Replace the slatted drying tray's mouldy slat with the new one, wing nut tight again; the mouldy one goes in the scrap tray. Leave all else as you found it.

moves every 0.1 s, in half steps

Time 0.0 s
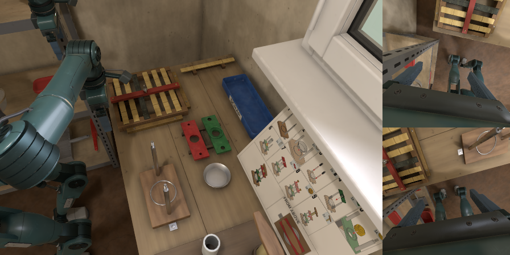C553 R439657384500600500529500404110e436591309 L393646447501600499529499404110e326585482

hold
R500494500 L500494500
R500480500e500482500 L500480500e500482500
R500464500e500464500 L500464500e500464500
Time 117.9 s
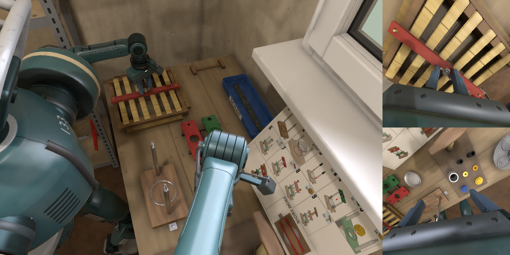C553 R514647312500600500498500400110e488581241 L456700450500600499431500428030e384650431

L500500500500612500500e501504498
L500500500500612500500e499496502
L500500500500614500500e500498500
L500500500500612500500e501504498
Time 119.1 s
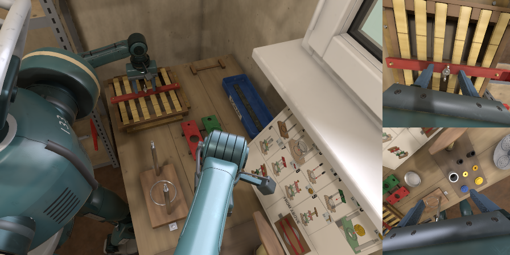C553 R514647312500600500498500400110e488581241 L456700450500600499405500469064e386657428

L500500500502388501500e504514493
L500500500500388500500e501504498
L500500500500388500500e500500500
L500500500500390500500e500498500
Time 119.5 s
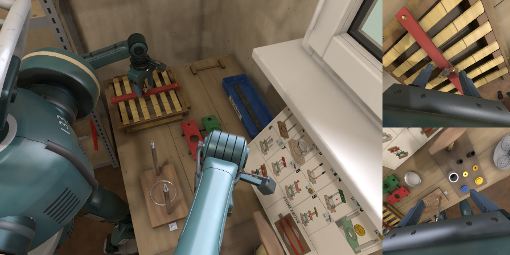C553 R514647312500600500498500400110e488581241 L456700450500600499449499414065e386659427

L500500500500390500500e500500500
L500500500500388500500e499498502
L500500500500388500500e501504498
L500500500500388500465e501502498
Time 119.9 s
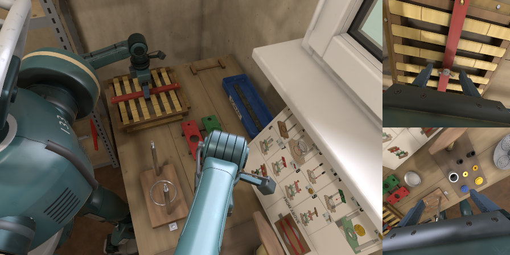C553 R514647312500600500498500400110e488581241 L456700450500600499538499407065e386659427

L500500500500390500500e499496502
L500500500500394500500e499498502
L500500500500434500500
L500500500500476500500
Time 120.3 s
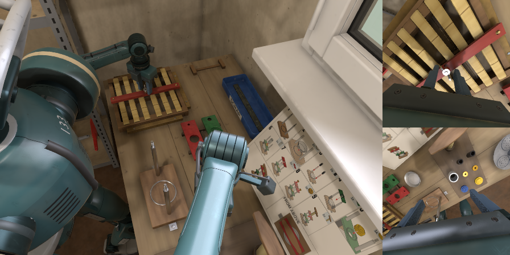C553 R514647312500600500498500400110e488581241 L456700450500600499584500445031e386659427

hold
hold
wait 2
L500500500500546500500
L500500500500592500500
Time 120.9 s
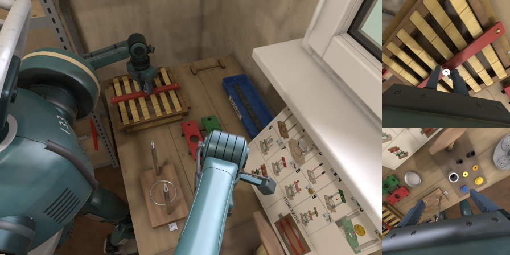C553 R514647312500600500498500400110e488581241 L456700450500600499576500436030e386658427

L500500500500610500497
L500500500500612500509
L500500500500612500500e493474512
L500500500500612500500e496486507
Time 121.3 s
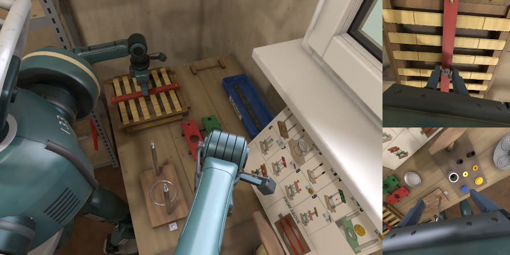C553 R514647312500600500498500400110e488581241 L456700450500600500506500400029e384651431

L500500500500612500500e500502500
L500500500500612500500e501496503
L500500500500612500500e500498500
L500500500500612500500e502498501
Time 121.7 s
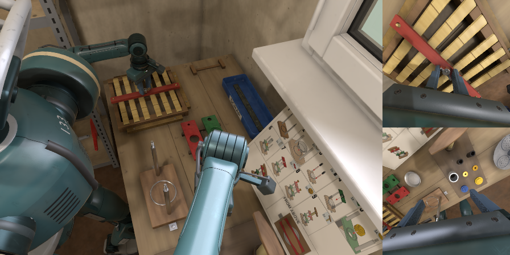C553 R514647312500600500498500400110e488581241 L456700450500600499430500429029e384650431

L500500500500610500500e501504498
L500500500500612500500e501496503
L500500500500612500500e500500500
L500500500500612500500e501504498
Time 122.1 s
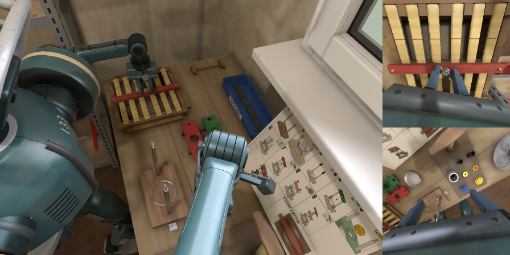C553 R514647312500600500498500400110e488581241 L456700450500600499400500491029e384650431

L500500500500614500500e500500500
L501500498500596500500
L500498500500520500500
L500498500500438500535
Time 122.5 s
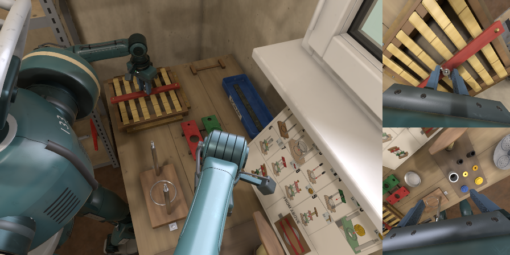C553 R514647312500600500498500400110e488581241 L456700450500600499419500559029e384649432

L500500500500396500500
L500500500500388500500
L500500500500388500500
L500500500500388500500e510532482
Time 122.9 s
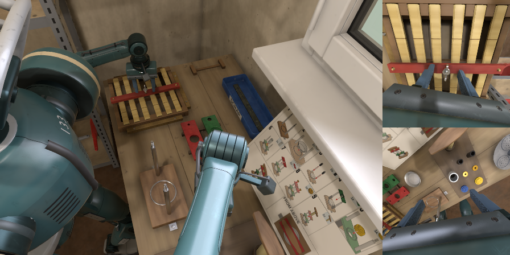C553 R514647312500600500498500400110e488581241 L456700450500600499402500479061e386657428

L500500500500388500500e505516491
L500500500500388500500e501502498
L500500500500388500500e500498500
L500500500500388500500e500498500
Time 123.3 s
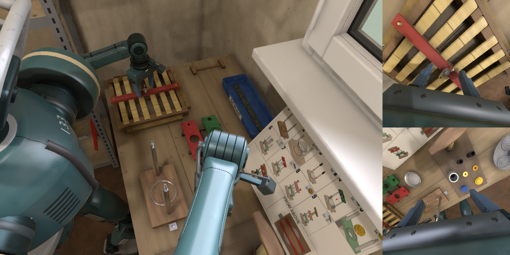C553 R514647312500600500498500400110e488581241 L456700450500600499449500414064e386659427

L500500500500388500500e499498502
L500500500500388500500e499498502
L500500500500388500500e503504499
L500500500500388500465e503502499
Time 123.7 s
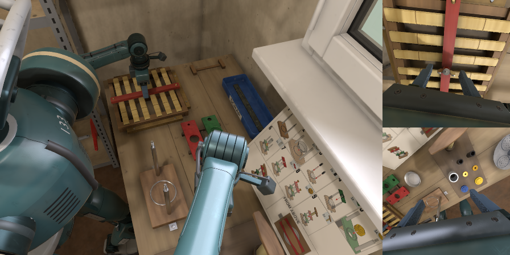C553 R514647312500600500498500400110e488581241 L456700450500600500518500402064e386659427

L500500500500388500500e499496502
L500500500500396500500e500498500
L500502500498434499500
L500502500498476499500
